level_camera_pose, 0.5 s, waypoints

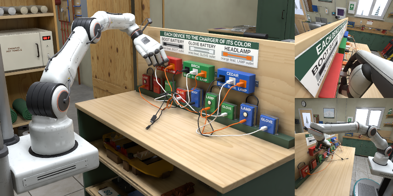R 71 373 1731, 40 89 21, 45 1 -89, 8, tips 21 46 153, 25 86 157, 9 64 89, -14 61 79, -31 59 72. Base. Camera 570, -1 30 95, 100 2 0
R518593683540589521545501411008t500500500i500500500m500500500r500500500l500500500 B500500500

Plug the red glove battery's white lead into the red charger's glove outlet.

R516592682540589521545501411010t500501499i499504499r501500500l499500500
